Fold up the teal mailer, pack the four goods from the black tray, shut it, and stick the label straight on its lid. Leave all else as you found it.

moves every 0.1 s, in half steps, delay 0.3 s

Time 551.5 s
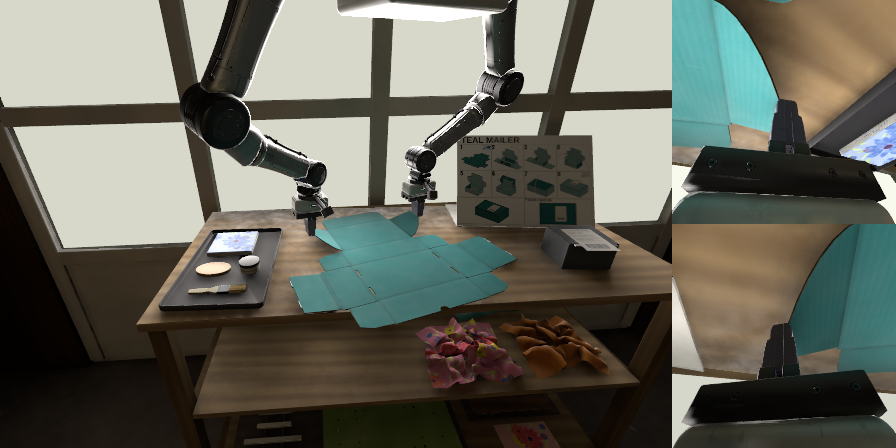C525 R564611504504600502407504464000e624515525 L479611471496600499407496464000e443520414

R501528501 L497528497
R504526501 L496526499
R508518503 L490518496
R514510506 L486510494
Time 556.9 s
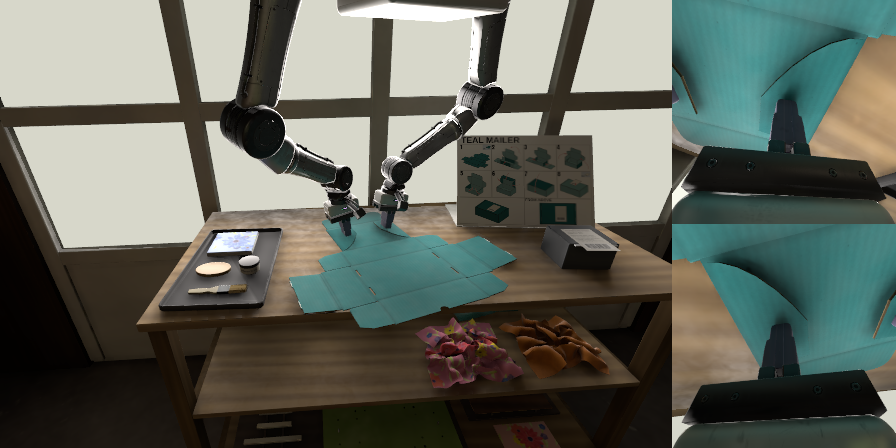C525 R537617493486599494408485465000e607524518 L506617481516599506408517466000e458527423

R541452513503500492500 L458452485497500508500
R544460516503500492500 L456460484497500508500
R538476513502500493500e528482520 L462476487497500506500e466484488
R534488512502500493500 L468488490499500504500e475488494
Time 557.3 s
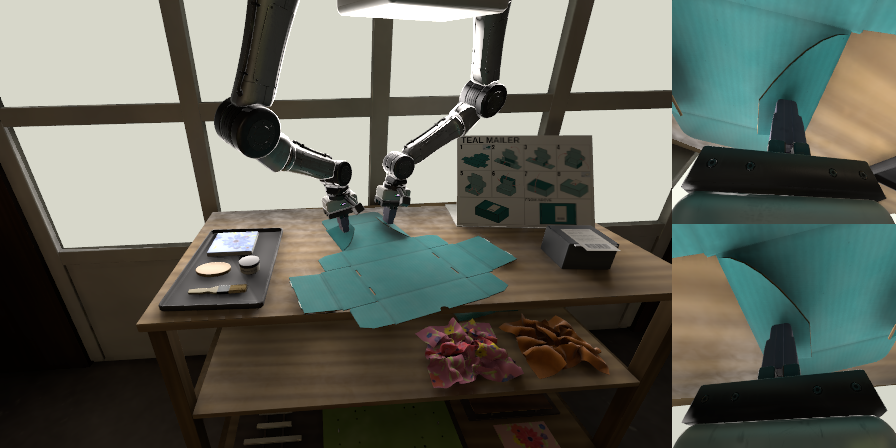C525 R540612494487599496407487465000e611522520 L503612480513599505407514466000e455526421

R528490512 L472490491499500504530e479490493
R521476507503500492500 L477478491497500508500e485492493
R517460503504500487500 L486462494496500513500e486492497
R507456504504500487500 L490456498496500513500
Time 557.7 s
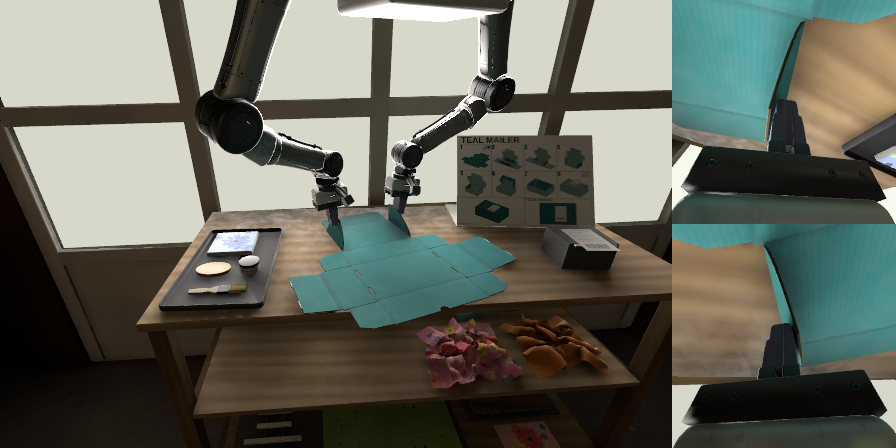C525 R548606497493600497407492465000e617519524 L495606477508600503407509465000e448523417

R504466501504500490500 L496464499496500510500
R503480500 L499480499
hold
hold
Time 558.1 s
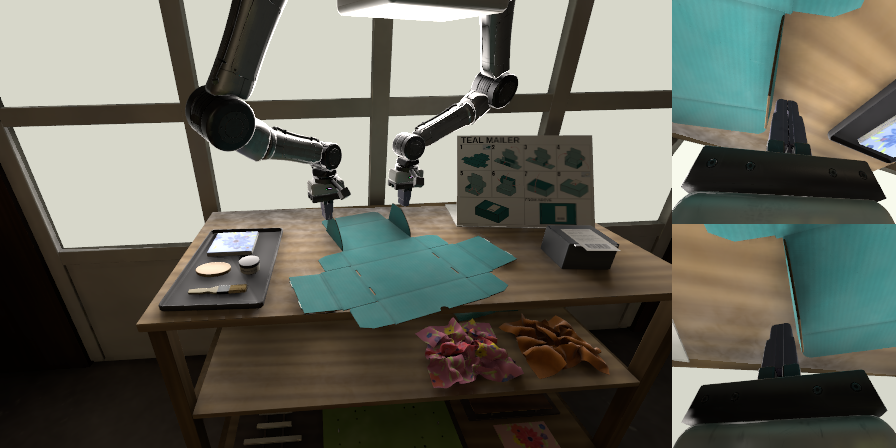C525 R552599498499600500407499464000e620517526 L491599476501600501406501465004e445521416

hold
hold
hold
R500500483500500500540 L516504490
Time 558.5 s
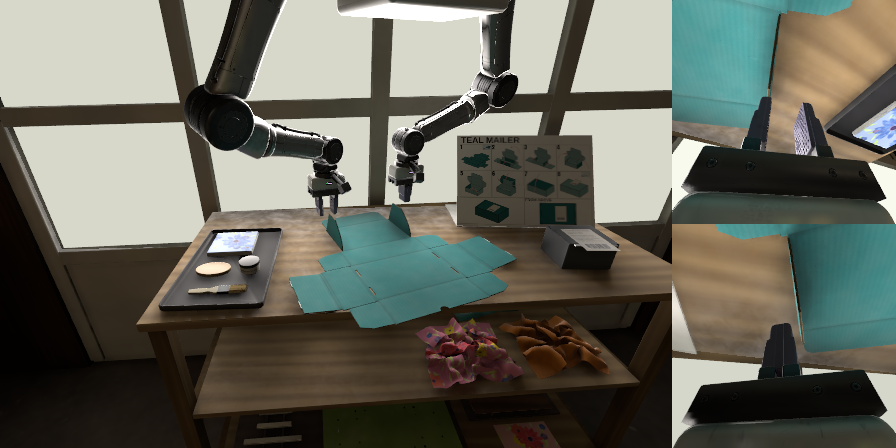C525 R552597498502600501407502465000e620516526 L491597476499600500406499465030e444521416

R502498459500500500540 L530512479501500499500
R508496417499500501540 L536534474
R510496384499500501540e499526445 L527554479
R512500363499500501540e493530429 L514568489
R509506354499500501540e488532416 L506570494
